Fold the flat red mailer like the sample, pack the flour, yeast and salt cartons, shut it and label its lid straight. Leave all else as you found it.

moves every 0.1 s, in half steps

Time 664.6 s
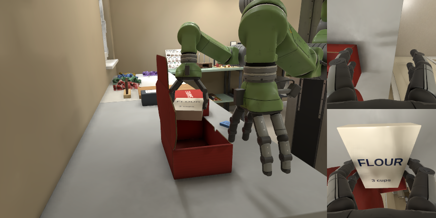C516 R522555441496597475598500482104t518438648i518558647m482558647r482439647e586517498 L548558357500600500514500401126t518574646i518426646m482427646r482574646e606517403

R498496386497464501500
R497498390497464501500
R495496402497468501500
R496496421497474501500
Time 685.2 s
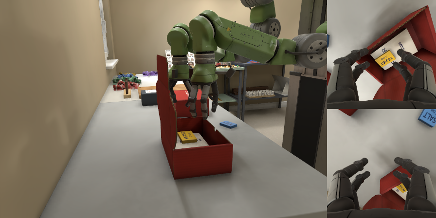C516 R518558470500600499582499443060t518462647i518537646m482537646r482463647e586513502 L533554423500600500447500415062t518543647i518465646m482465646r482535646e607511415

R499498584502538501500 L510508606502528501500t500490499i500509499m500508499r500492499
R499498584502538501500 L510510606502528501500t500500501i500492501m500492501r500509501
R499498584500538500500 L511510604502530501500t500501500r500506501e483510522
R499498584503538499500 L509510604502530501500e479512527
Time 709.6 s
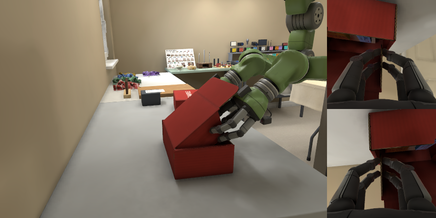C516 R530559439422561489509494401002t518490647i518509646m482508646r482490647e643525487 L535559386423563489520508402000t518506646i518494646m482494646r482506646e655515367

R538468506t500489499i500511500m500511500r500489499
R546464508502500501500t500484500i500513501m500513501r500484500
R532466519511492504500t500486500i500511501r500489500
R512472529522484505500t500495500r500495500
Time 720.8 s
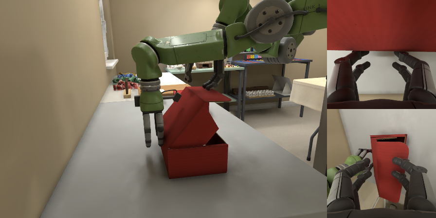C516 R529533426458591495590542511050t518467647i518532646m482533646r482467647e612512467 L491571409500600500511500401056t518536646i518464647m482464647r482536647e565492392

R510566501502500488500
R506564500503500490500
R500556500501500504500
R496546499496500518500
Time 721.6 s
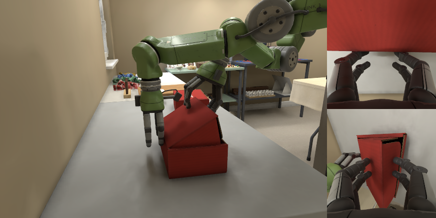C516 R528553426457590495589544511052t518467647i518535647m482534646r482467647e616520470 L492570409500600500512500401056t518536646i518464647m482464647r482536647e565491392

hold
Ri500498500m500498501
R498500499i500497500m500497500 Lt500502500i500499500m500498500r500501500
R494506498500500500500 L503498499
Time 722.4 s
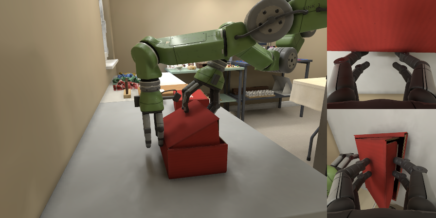C516 R526556426456590495589544511051t518467647i518534647m482534647r482467647e616521470 L491571409500600500513500401059t518538646i518463647m482463646r482537647e565491391

R514514502498500518500m500496499
R514510502498500506500
R508506501502500488500t501499500i500500501m500499500r500499500
R512500502504500474500t501494500i500507501m500506500r500494500
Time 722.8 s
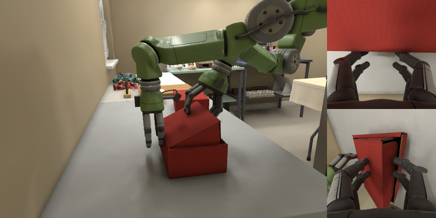C516 R528558426454589494588547511053t518464647i518533646m482533647r482464647e619522471 L491570409500600500513500401059t518538646i518462647m482463646r482537647e565491391

R524498503505500470500t501493500i500508500m500508500r500494500
R530506503503500476500i500507499r500495499 L503498499
R532520504502500486500t500498499i500504499
R530534503501500498500t500499499i500499500m500499500r500499499
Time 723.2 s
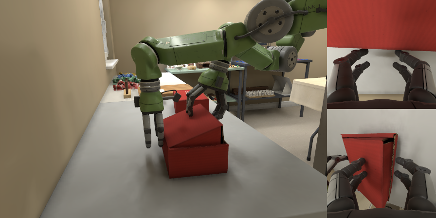C516 R533560427468595496594532512069t519456647i518541646m482541647r482455646e616520470 L491571409500600500513500401060t518538646i518462647m482463646r482537647e565491391

R529544503498500508500t499506499i500491499m500491499r500508499 Li500501500
R520542502498500512500t500509500i500489499m500489499r500512500
R514534502498500514500i500492499m500492499r500512500 L503496499
R508522501498500512500t500508500i500495500m500495500r500513500 L494478492
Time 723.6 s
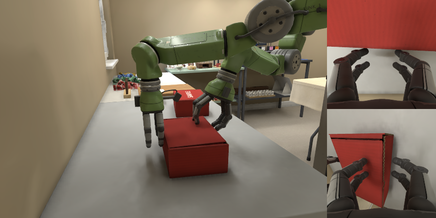C516 R537567427461592495591539512055t519461646i518532645m482532646r482460646e623524474 L491570409500600500512500401059t518538646i518462647m482463646r482537647e565491391

R504514499t500507500i500496500m500496500r500513499 L487456481t500498500i500502500m500502500r500498500
R503508499499500502500r500511499 L492446466500510500500t500493500i500507500m500507500r500493500e499492483
Rt500501500i500501500m500502500r500506500 L506450454500522500500t500488500i500512500m500512500r500488500
R504500499t500498500i500505500m500505500r500503500 L519462445500530500500t500488500i500512500m500512500r500488500
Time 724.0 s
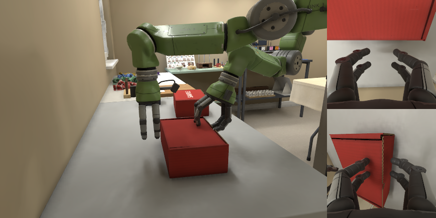C516 R536568427457590494590543511047t519466646i518529646m482529646r482463646e624525476 L490561403500600500505500400047t518532647i518468647m482468647r482532647e566490388

R504490499t500497500i500507500m500507500r500501500 L526470443500536500500t500488500i500512500m500512500r500488500
R504486499t500497500i500507501m500506501r500501500e499488497 L529476442498538499500t500488500i500512500m500512500r500488500e516512484
Rt500499501i500504501 L530476445498538499500t500489500i500512500m500512500r500489500
Rt500496501i500506501m500507501r500495501 L530476445500538500500t500495499i500508498m500508498r500492498
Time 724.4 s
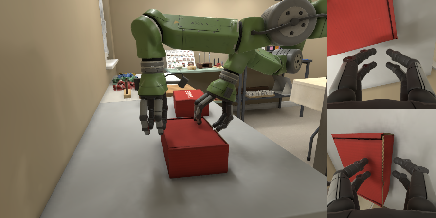C516 R537567427458591495590542511058t519463646i518536646m482536647r482464646e624523476 L495555391499600500478499402018t518516647i518482647m482482647r482518647e572494382

Rt500496500 L532480445501538498500t500499500i500501500m500501500r500499500
Rm500504500 L525478453501534498500t500499499i500502499m500502499r500498499
Rr500498500 L520484462499526497500t500490496i500513495m500513495r500487495
L514490477498514499500t500498500i500502500m500502500r500498500
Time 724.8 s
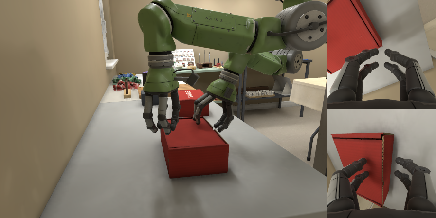C516 R537567427459591495590542511065t519459647i518540647m482541647r482460647e624523476 L500551381500600500455500410008t518512645i518488645m482488645r482512645e577496377

Lt500494498i500509497m500509497r500491497
Lt500505503i500495503m500495503r500505503
L501498503500500500500t500503502i500496502
hold
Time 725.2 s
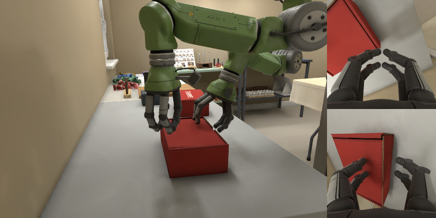C516 R537567427459591495590542511066t519459646i518540647m482541647r482459647e624523476 L501551380500600500453499411006t518512646i518490646m482490646r482510646e578496377

Lr500503501
hold
R500500500
hold
R500498500
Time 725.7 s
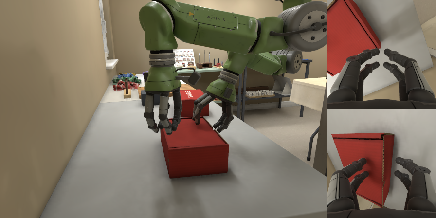C516 R537567427458591495590542511066t519459646i518540647m482541647r482459647e624523475 L501551380500600500453500411009t518513647i518488646m482488646r482513647e578496377

hold
hold
R495474503 L506498500500510500500
R488450505499500504500t500503500i500497500m500497500r500503500 L509498499500520500500
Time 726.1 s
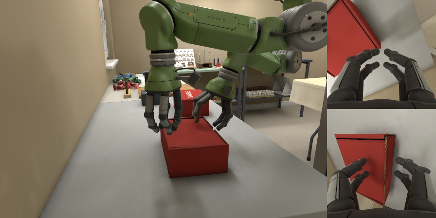C516 R536563427458591495590542511066t519459646i518540647m482541647r482459647e623523475 L501551380500600500449500414009t518513647i518488646m482488646r482513647e578497377

R476444509498498514500t500508500i500492500m500492500r500508500 L511496499500528500500
R467456512497498524500t500512500i500488500m500488500r500512500 L513496500500534500500
R455464515496498532500t500512500i500488500m500488500r500512500 L515496500501536498500
R450470518495498534500t500512500i500488500m500488500r500512500 L514496502501536498500
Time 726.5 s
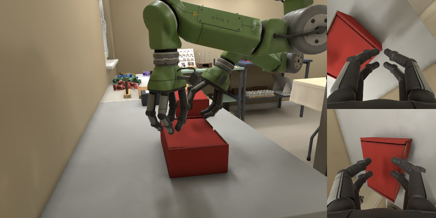C516 R527554430443582492581558511041t519471647i518529647m482529647r482471647e625523476 L503550380500600500430500428009t518513647i518488646m482488646r482513647e580498377

R445478516495498536500t500502500i500498500m500498500r500502500 L515496500500534500500
R440482510495498536500t500507498i500489497m500489497r500511497 L515498500500536500500
R439488506493498536500t500502500i500497500m500497500r500503500 L515496500500536500500
R437492501493498536500t500504500i500495500m500495500r500505500 L513494500500536500500
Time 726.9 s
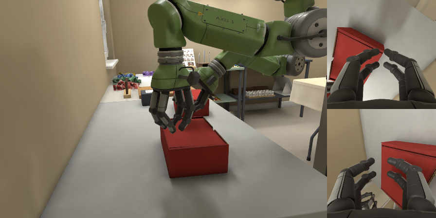C516 R514551432425565488564576510027t519478646i518521646m482521646r482478646e627525476 L506550380500600500414500449009t518513647i518488646m482488646r482513647e582500377

R436498496495498536500t500500501i500501501m500501501r500499501 L515496500500534500500
R437500493495498534500t500509498i500486496m500486496r500514496 L515496500501534498500
R446502493495498530500t500501500i500499500m500499500r500501500 L515498500501534498500
R458500495497498524500t500505499i500492498m500492498r500509498 L513498500500534500500
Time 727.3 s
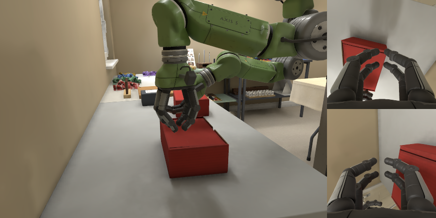C516 R501550431413546485545589508017t519482646i518515645m482515645r482484645e625529475 L508549380500600500404500472009t518513647i518488646m482488646r482513647e584501377

R478500497497498516500t500497501i500506502m500505502r500495502 L513496500500530500500
R494500500 L510496501500524500500
R502500501 L508496501500514500500
hold
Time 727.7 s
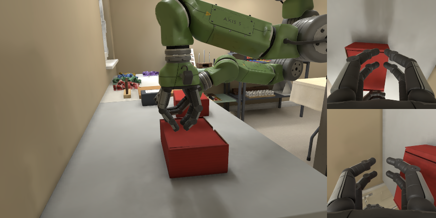C516 R499550431411542484541591507024t519480646i518519646m482519647r482481647e624530474 L510549380500600500401500486009t518513647i518488646m482488646r482513647e585502377

hold
Rm500501500 L500500500
hold
B500497500
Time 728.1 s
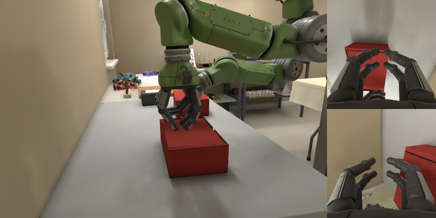C516 R498550431411542484541591507024t519480646i518520647m482520647r482480647e624530474 L510549380500600500401500486009t518513647i518488646m482488646r482513647e585502377

B498491500
B497484499
B495478499
B494471499
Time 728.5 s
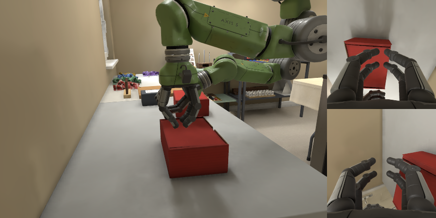C516 R499550438411542484541591508024t519480646i518520647m482520647r482480647e624530480 L510549387500600500401500486009t518513647i518488646m482488646r482513647e585502383

B493465499
B492460498
B490455498
B489449498
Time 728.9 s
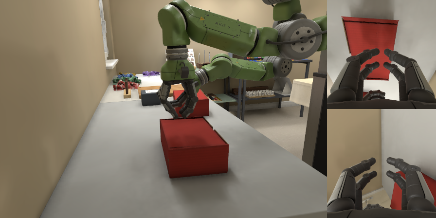C516 R500550457410542485541591507024t519480646i518520647m482520647r482480647e626530497 L511549405500600500401500487009t518513647i518488646m482488646r482513647e586502400

B489445498
B488442497
B487438497
B486435497
